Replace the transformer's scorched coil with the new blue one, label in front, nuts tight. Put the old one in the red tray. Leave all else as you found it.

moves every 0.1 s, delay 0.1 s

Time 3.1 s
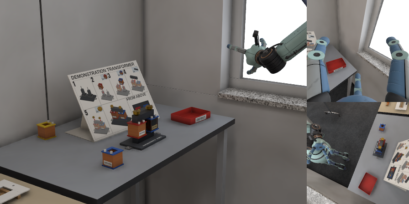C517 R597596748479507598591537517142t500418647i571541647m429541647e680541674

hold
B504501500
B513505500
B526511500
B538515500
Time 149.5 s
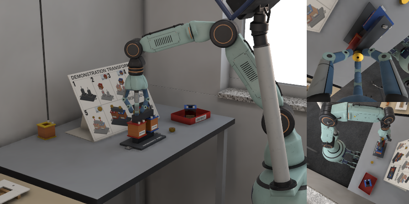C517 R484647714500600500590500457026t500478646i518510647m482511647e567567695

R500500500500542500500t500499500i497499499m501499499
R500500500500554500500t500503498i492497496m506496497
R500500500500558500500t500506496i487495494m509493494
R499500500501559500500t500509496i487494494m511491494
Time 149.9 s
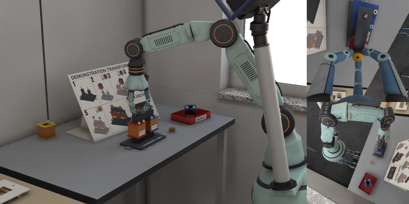C517 R484647714500600500550500413024t500480647i517509647m484511647e567567695

R499500500501559500500
R500499500500558500500
R500499501500559500500m509491495
R500500501500559500500
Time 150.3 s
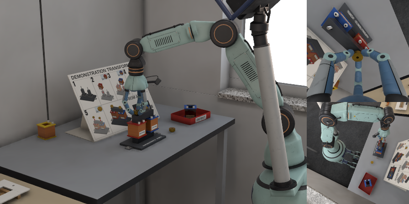C517 R484647714500600500464500407022t500481646i516509647m484511646e567567695

R500499501500559500500
R500499501500560500500
R500500501500559500500
R501499501500559500500
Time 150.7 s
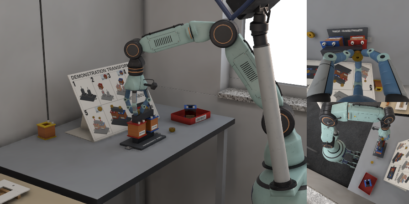C517 R484647714500600500405500470022t500481646i516509647m484511646e567567695

R501499501500559500500
R501500500500559500500
R501499500500558500500
R501499500500559500500m509490495
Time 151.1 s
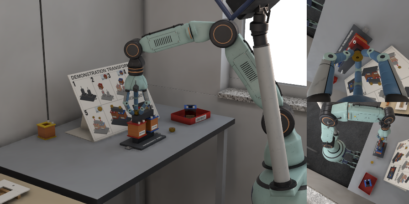C517 R483647714500600500417500555022t500481646i516509647m484511646e567567695

R501500500501559500500
R501499500501559500500
R501499499500559500500
R501499499500559500500
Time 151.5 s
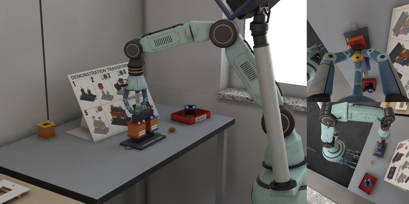C517 R483647714500600500491500600022t500481646i516509647m484510647e567567695

R500499499500560500500
R500500499500559500500
R500500499500559501500
R500499499500557500500i490493495m510490494
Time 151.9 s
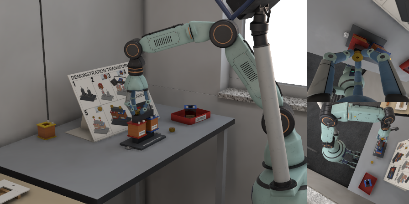C517 R484647714500600500572500569022t500481646i515509647m484510647e567567696

R500499499500548500500
R499500499500535500500
R499499499500520500500
hold
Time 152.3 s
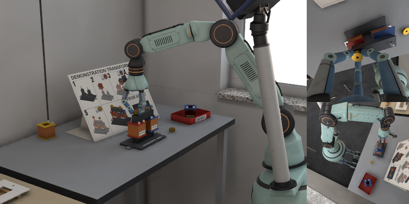C517 R484647714500600500600500505022t500481646i516509647m484510647e567567695

hold
hold
R499499499500497500500t500504498i495497497m505495497
R499499499500493500500t500501500i499500500m501500500
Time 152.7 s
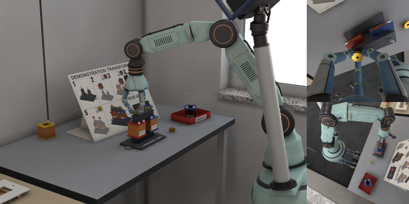C517 R484647714500600500600500499022t500481646i516509647m484510647e567567696

R499499500500482501500t500498500i502501500m498501500
R500500500500470501500t500496500i503501500m496502500
R500500500500457500500t500493500i507502499m494503499
R500500500500447500500i506503499
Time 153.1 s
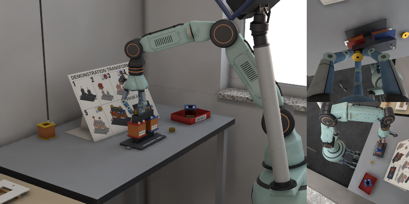C517 R484647714499600500597501525027t500478646i518511647m482511647e567567695

R500500500500442500500t500498500i504502500m497501500
R500500500500442500500i501501500
R500500500500441500500
R500500500500441500500
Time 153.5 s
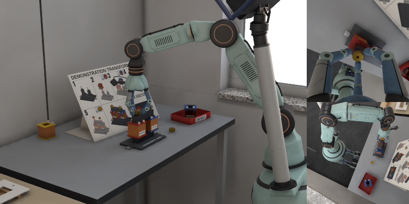C517 R484647714500600500547500588037t500474646i523513647m477513646e567567695

R500500500500442500500
R500500500500442499500
R500500500500442499500
R500500500499441500500
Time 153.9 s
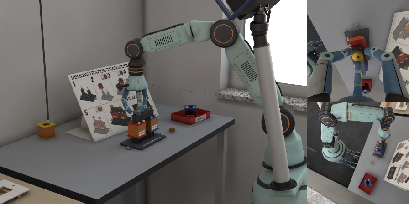C517 R484647714500600500450500587037t500474646i523513647m477513647e567567695

R500500500499441500500
R500500500500441500500
R500500500500442500500
R500500500500442500500
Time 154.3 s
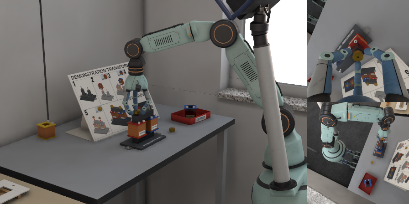C517 R484647714500600500404500527037t500474646i523513647m477513647e567567695

R500500500500441500500
R500500500500441500500
R500500500500441500500
R500500500500442500500
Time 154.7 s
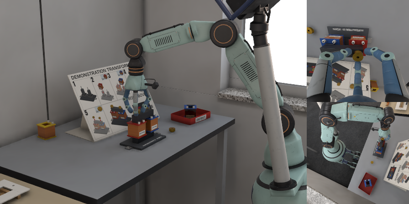C517 R484647714500600500419499442037t500474646i523513647m477513647e567567695

R500500500500442500500
R500500500500441500500
R500500500500441500500
R500500500500442500500
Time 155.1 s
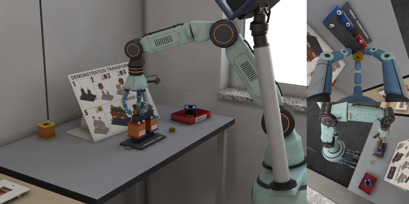C517 R484647714500600500493500400037t500474646i523513647m477513647e567567695

R500500500500442500500
R500500500500443500500
R500500500500453500500
R500500500500465500500
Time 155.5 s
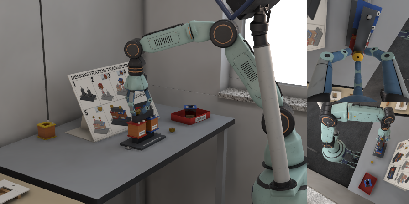C517 R484647714500600500572500431037t500474646i523513647m477513647e567567695

R500500500500481500500
hold
R500500500500499500500
hold
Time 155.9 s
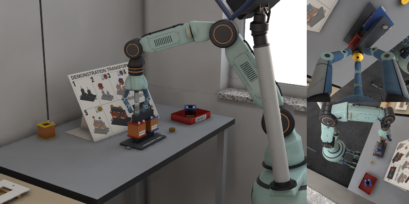C517 R484647714500600500591500458037t500474646i523513647m477513647e567567695

hold
Rt500504500i496498500m504498500
hold
R500500500500501500500t500504500i496498500m504497500
R500500500500503500500t500504500i496498500m504497500
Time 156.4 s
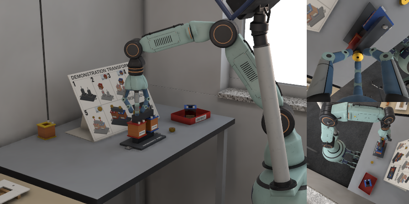C517 R484647714500600500591500458029t500478646i520511647m481511647e567567695

R500500500500514500500t500504500i496498500m504497500
R500500500500527500500t500504500i496498500m505498500
R500500500500542500500t500501500i499499499m502499499
R500500500501554500500t500503498i494497497m505496497
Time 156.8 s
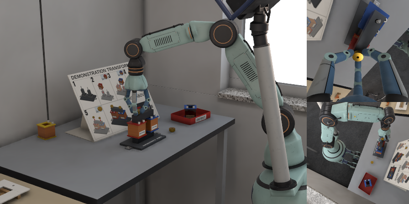C517 R484647714500600500575500433024t500480647i518510647m483511647e567567695

R500500500501558500500t500506497i490495495m509492495
R500500500500560500500t500508496i489494495m510491494
R500500500500560500500i490495495
R500500501500559500500
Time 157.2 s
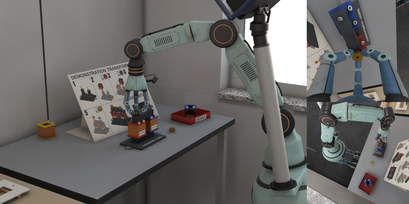C517 R484647714500600500497500400022t500481646i516509646m485511646e567567695

R500500500500559500500m509491495
R500500500500560500500
R500500501500560500500
R500499501500559500500
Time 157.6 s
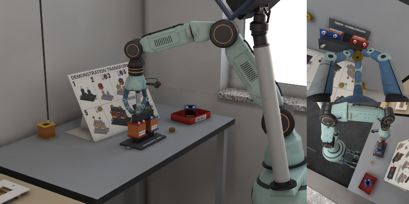C517 R484647714500600500420500440022t500481646i516509646m484510646e567567695

R500499500500559500500m508490495
R501500500500559500500
R501500500500559500500
R501500500500559500500
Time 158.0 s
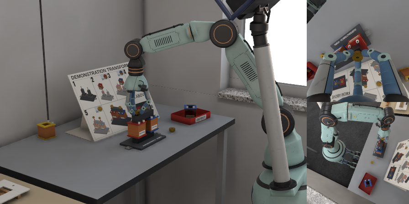C517 R483647714499600500403500525022t500481646i516509646m484510646e567567695

R501500500500559500500
R501500500500560500500
R500500500500560500500
R500500499500559500500
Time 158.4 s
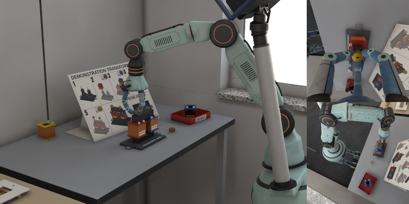C517 R483647714500600500459500591022t500481646i516509646m484510646e567567695

R500500499500559500500
R500500499500559500500
R500500499500558500500
R500500499500558500500
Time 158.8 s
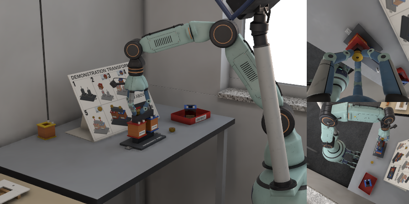C517 R484648714500600500546500589022t500481646i516509646m484509646e567567695

R500500499500559500500t500508497i492495496m509490494
R499500499501557500500
R499500499501548500500
R499500499500535501500
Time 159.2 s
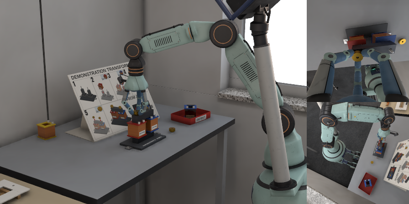C517 R484648714500600500597500524022t500481646i516510646m484509646e567567695

R499500500500519501500
R499500500500506500500
hold
hold
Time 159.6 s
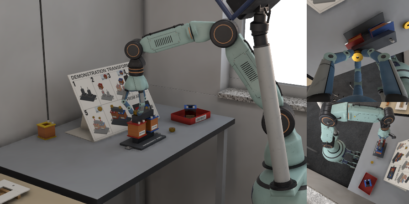C517 R484648714500600500600500499022t500481646i516510646m484509646e567567695

R499500499500497500500t500504498i496497498m504494497
R499500500500493500500t500499500i500500501m501500500
R499500500500483500500t500498500i502501500m498501500
R499500499500471500500t500496500i504502500m497502500
